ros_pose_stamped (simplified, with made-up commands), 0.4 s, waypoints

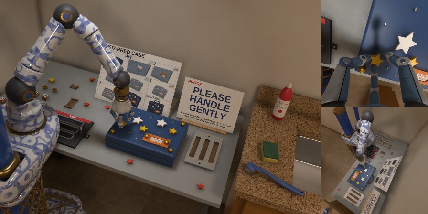R 264 -348 109, 5 0 -100, -25 -97 -1, 22, tips 0 -18 146, 19 11 147, -15 8 146. Base. Camera -899 -744 1215, 76 15 -63, 26 -96 9
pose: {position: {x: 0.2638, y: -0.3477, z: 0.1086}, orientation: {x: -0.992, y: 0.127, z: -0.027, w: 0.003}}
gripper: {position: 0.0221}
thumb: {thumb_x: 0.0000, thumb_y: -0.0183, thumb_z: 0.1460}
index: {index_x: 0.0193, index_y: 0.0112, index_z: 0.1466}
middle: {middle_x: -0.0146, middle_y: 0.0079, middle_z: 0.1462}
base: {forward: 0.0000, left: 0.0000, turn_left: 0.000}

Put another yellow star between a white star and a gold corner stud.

pose: {position: {x: 0.2640, y: -0.3480, z: 0.1017}, orientation: {x: -0.992, y: 0.126, z: -0.027, w: 0.003}}
gripper: {position: 0.0070}
thumb: {thumb_x: 0.0000, thumb_y: -0.0151, thumb_z: 0.1449}
index: {index_x: 0.0137, index_y: 0.0072, index_z: 0.1438}
middle: {middle_x: -0.0124, middle_y: 0.0086, middle_z: 0.1457}
base: {forward: 0.0001, left: 0.0002, turn_left: 0.000}
